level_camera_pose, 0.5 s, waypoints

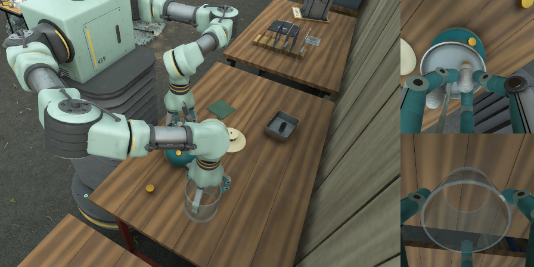R 58 667 384, 0 100 0, 66 0 -76, 104, tips 0 -61 147, 51 29 147, -52 29 147. L -26 614 602, 0 100 0, -64 0 -77, 21, tips 0 17 146, 18 -10 146, -16 -10 146. Base. Camera 790, 5 73 68, 100 -7 0
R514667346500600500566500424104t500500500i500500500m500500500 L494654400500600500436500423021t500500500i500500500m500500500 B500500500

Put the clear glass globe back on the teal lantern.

R514666346500600500566500425089t500511500i483492499m517493500 L494654401501600501436501423006t500496498i497501499m504502498
